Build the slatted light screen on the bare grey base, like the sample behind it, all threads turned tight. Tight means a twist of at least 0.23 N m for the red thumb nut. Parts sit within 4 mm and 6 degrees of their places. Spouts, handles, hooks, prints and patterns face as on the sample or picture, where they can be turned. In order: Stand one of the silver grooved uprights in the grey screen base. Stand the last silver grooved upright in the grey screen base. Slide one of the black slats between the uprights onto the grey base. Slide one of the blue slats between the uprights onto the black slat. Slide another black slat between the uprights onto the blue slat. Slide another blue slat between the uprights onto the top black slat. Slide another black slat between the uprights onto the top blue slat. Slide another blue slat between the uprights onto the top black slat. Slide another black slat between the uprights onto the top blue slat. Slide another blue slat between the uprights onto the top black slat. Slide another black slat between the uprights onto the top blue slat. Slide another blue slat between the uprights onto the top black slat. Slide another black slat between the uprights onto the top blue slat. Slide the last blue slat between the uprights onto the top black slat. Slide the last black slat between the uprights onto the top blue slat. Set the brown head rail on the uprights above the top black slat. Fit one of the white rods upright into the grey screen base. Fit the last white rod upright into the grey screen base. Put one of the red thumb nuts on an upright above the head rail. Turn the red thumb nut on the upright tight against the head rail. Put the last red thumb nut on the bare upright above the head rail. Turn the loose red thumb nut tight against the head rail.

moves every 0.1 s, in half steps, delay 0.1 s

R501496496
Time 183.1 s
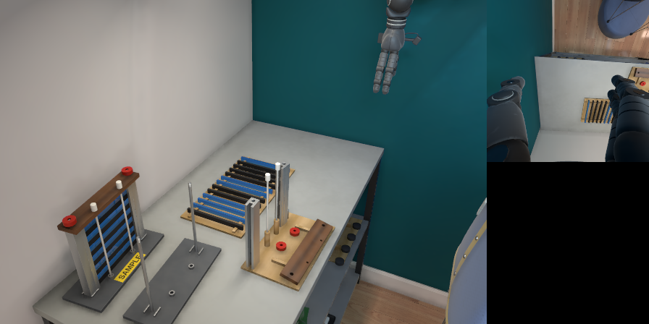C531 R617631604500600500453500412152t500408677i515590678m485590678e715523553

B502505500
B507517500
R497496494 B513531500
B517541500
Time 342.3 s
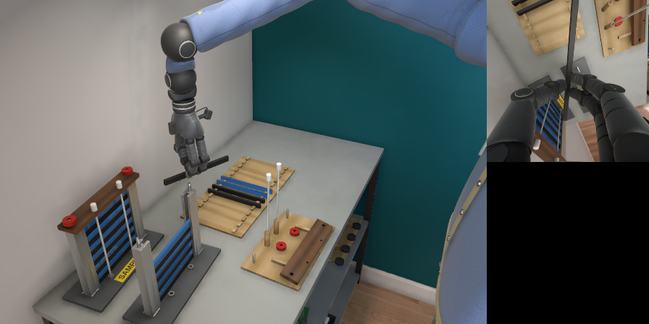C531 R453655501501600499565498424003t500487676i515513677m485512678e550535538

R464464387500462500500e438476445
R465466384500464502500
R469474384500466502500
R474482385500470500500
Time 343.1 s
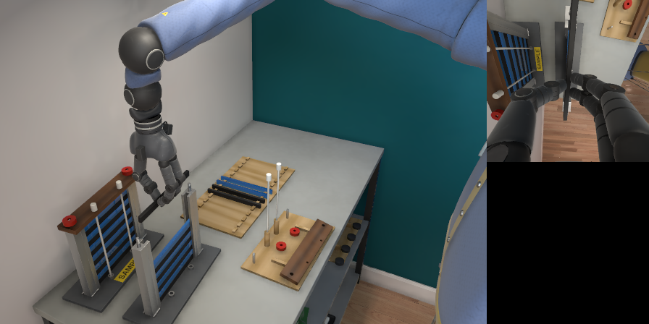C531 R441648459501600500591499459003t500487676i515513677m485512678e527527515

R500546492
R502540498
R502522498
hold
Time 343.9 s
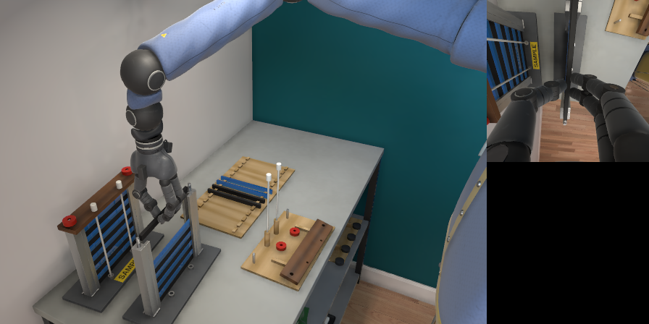C531 R440658456500600500592500462003t500487676i515513677m485512678e524533513

R500500498499500496500
hold
R502498498499500496500
R502498498
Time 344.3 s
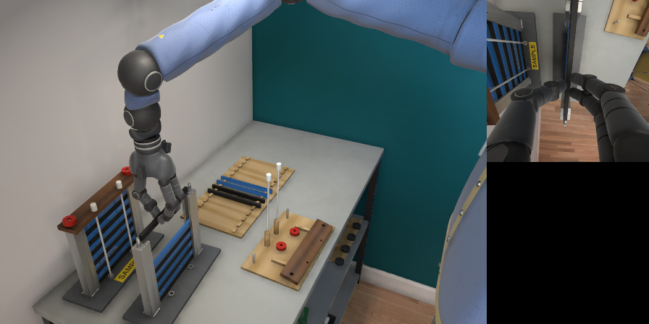C531 R440659456502600499592498462003t500487676i515513677m485512678e523534513

R502500498499498496500
R500500498
R500500498499500496500
R501502496
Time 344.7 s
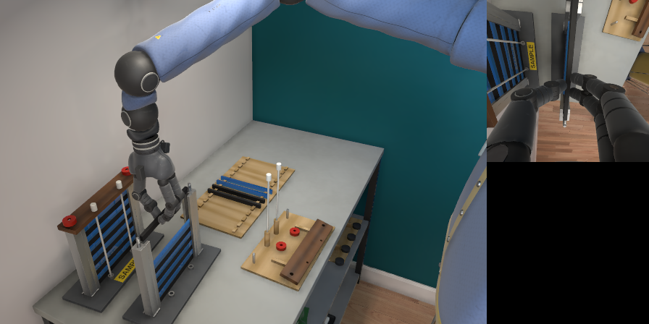C531 R440659457505600498593495463003t500487676i515513677m485512678e522534512

R501506496
R502510498
R502512498
R501526496
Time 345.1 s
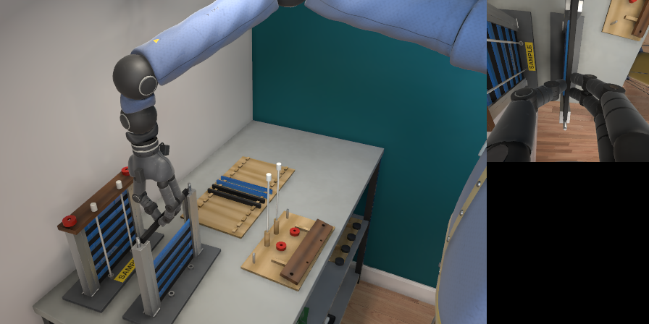C531 R440661457506600498592494462003t500487676i515513677m485512678e521535511

R501542496
R501560496
R500570498e486546490
R502564498
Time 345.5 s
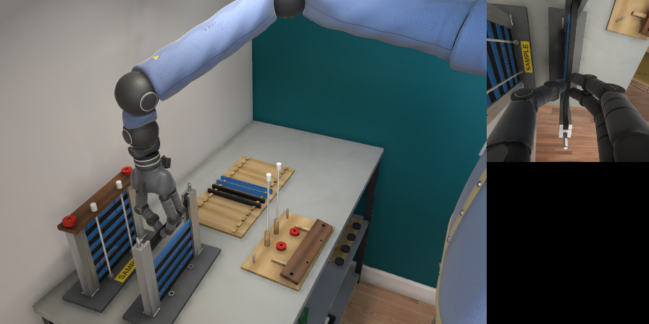C531 R440670456506600498592493462003t500487676i515513677m485512678e520541511

R502544498
R502528498
R502518498
R502508498
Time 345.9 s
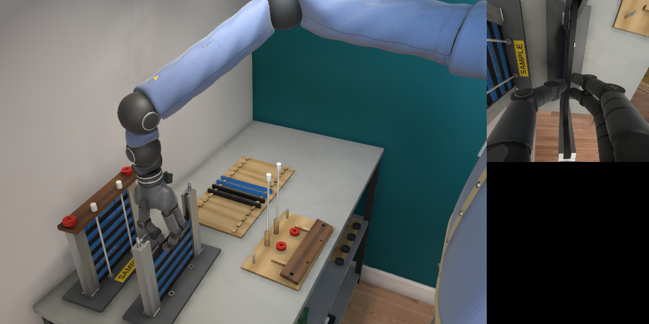C531 R440682457506600498592493462003t500487676i515513677m485512678e518548510

R502502498
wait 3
Rt500512495i500491496m500491497
Rt500504499i500497499m500497499
Rt500499500i500501500m500501500
Rt500498500i500502500m500502500
Rt500497500i500503500m500503500
Rt500496500i500504500m500504500
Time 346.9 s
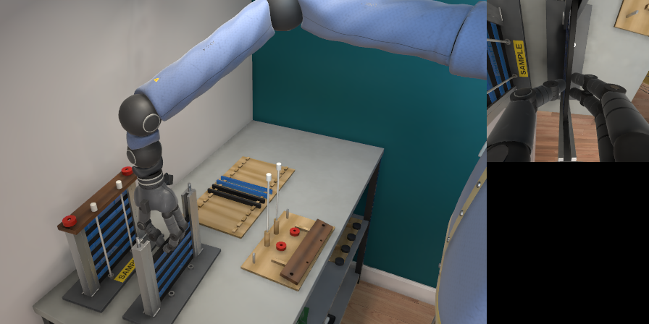C531 R440682457506600498592494462007t500485677i515515677m485514678e518549510

Ri500503500
Rt500497500i500501500
R501494496i500501500m500502500
R501474496i500501501
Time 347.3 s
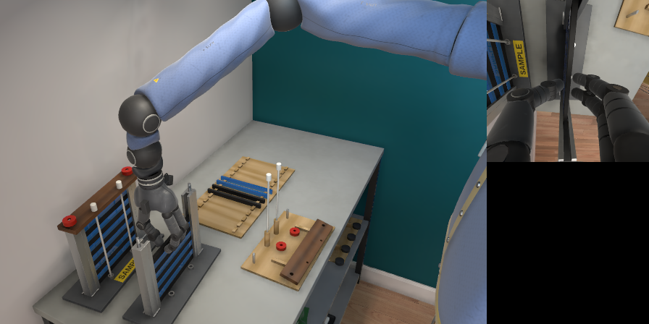C531 R440683457506600498592494462014t500481677i515518677m485518678e518549510

R500450502t500499500
R494430522500502500500
R486422545500504500500
R478432576500506498500e517462513
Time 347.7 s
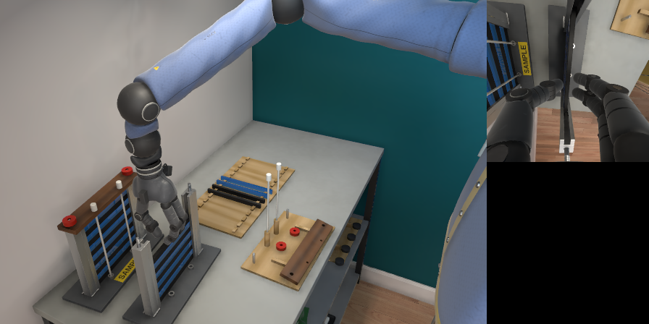C531 R440674459506600498592494462017t500480677i515519678m485519678e520544511

R473448601500510498500e517472515
R483466613500522500500e526490528
R498480616500534500500
R517496617502546500500
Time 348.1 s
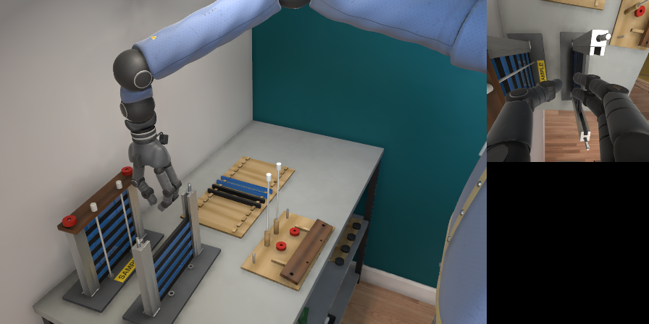C531 R435663476506600497590493456017t500480677i515519678m485519678e526537516

R532510614502556500500
R542520610500562500500
R545524607500564502500e560536558
R549530605502562500500
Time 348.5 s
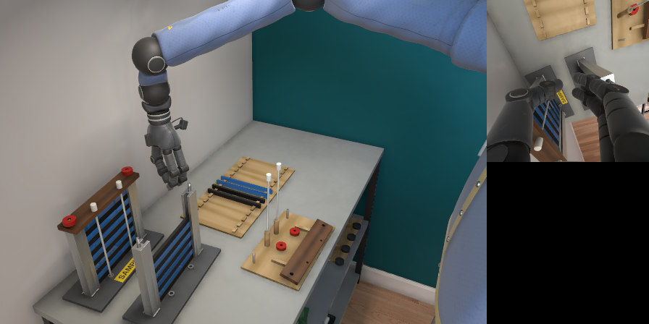C531 R440664504505600494564493423017t500480677i515519678m485519678e538542529

R552532602502558500500
R556538599502554500500
R559540596500548500500
R563544594500542502500e565536540
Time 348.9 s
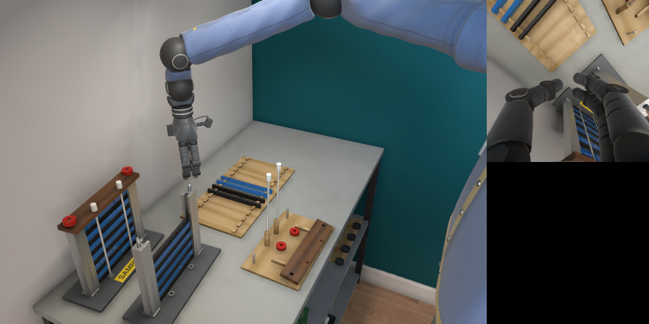C531 R451672527502600493525493403017t500480677i515519678m485519678e552549541

R564548589502540502500e562534537
R565548585502536500500e555540532
R565548583500534500500e554540528
R568552587500534500500e556538524
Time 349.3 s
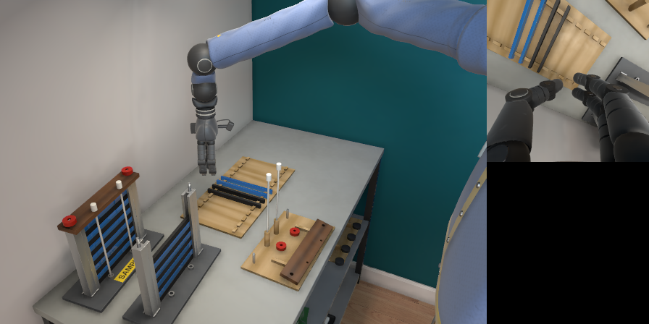C531 R465683547500600493495493400017t500480677i515519678m485519678e566556550

R569554584500534500500e551542523
R567552585502536500500e550538517
R565550583502534502500
R557554573502528502500
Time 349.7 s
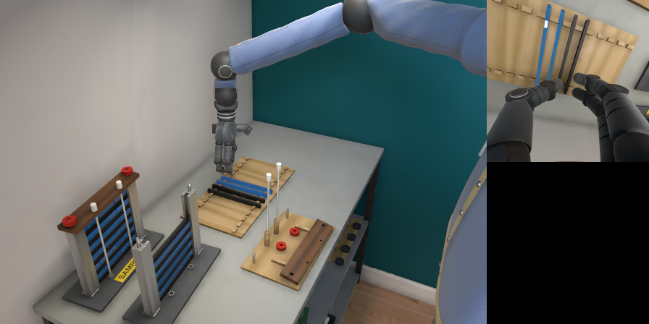C531 R477693564499600493473493404017t500480677i515519678m485519678e579563555

R543554553500522500500
R526550530500514500500
R512542510502506502500
R504522501
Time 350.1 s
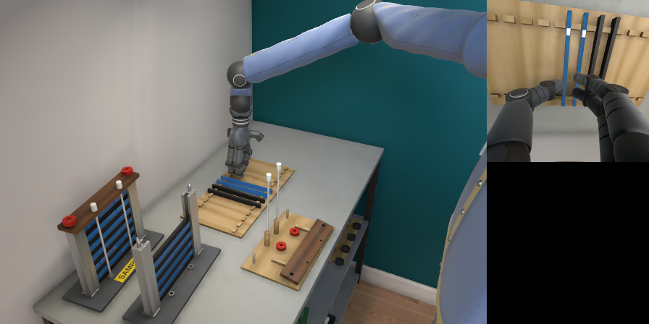C531 R488707579497600493454492412017t500480677i515519678m485519678e585571557

hold
hold
R501496496500500500500
R499500496i500499500
